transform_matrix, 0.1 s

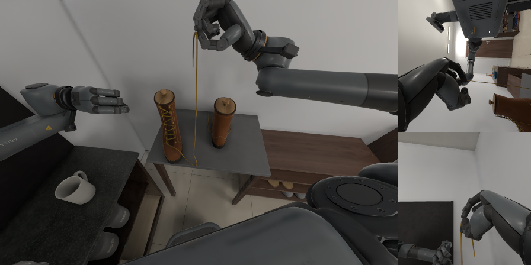R 458 -103 554, -7 98 -17, 52 18 83, 0, tips 17 39 108, 24 50 109, 6 45 65, -13 42 58. L 485 98 377, 18 -91 -38, 77 37 -53, 4, tips 18 -32 107, 25 -61 109, 6 -44 75, -13 -41 66. Base. Camera 125 -21 629, 62 -17 -76, -27 -96 0
right matrix: -0.851 0.521 -0.066 0.458 0.036 0.183 0.983 -0.103 0.524 0.834 -0.174 0.554; gripper: 0.000; thumb: 0.017 0.039 0.108; index: 0.024 0.050 0.109; middle: 0.006 0.045 0.065; ring: -0.013 0.042 0.058
left matrix: -0.618 0.766 0.177 0.485 0.196 0.368 -0.909 0.098 -0.762 -0.527 -0.377 0.377; gripper: 0.004; thumb: 0.018 -0.032 0.107; index: 0.025 -0.061 0.109; middle: 0.006 -0.044 0.075; ring: -0.013 -0.041 0.066
base: 0.000 0.000 0.000

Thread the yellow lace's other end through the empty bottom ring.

right matrix: -0.850 0.522 -0.074 0.467 0.034 0.194 0.980 -0.105 0.526 0.831 -0.183 0.502; gripper: 0.001; thumb: 0.018 0.043 0.106; index: 0.024 0.046 0.107
left matrix: -0.618 0.766 0.177 0.485 0.195 0.368 -0.909 0.098 -0.762 -0.527 -0.377 0.377; thumb: 0.017 -0.032 0.107; ring: -0.013 -0.041 0.067
